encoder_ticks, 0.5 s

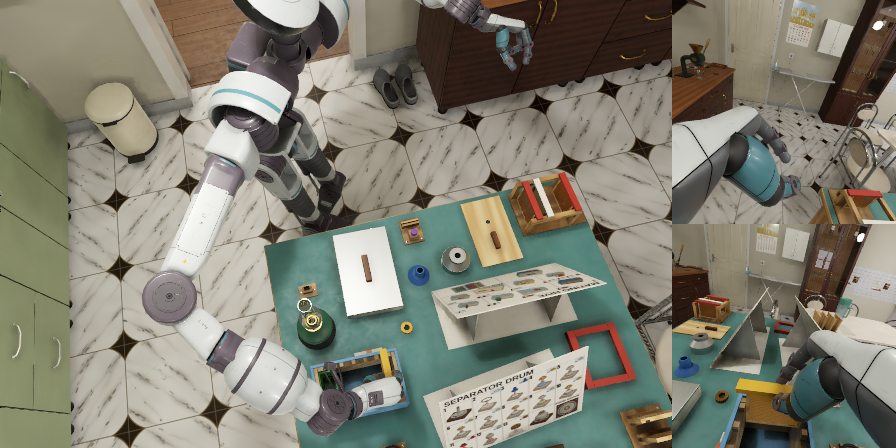R joints 103 94 -114 85 143 -48 -50, 518 -658 213, -1 38 -93, 94 31 12, 0, tips 25 46 154, 31 81 158, 8 43 95. L joints 14 70 -5 130 34 -61 107, 621 371 340, 50 -49 -71, -71 -70 -2, 6, tips 29 -36 154, 30 -81 155, 7 -43 95. Torso joints 558. Base. Camera 538 -828 1661, -19 35 -92, 94 33 -7
3225,3117,749,3010,3674,1505,1477,0,25,46,154,31,81,158,8,43,95,2203,2849,1986,3526,2438,1357,3261,6,29,-36,154,30,-81,155,7,-43,95,558,0,0,2048

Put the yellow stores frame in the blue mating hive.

3181,3085,711,2983,3758,1555,1377,0,28,58,150,30,70,155,8,43,95,2203,2849,1986,3526,2438,1357,3261,6,30,-36,154,30,-81,155,7,-43,96,558,0,0,2048
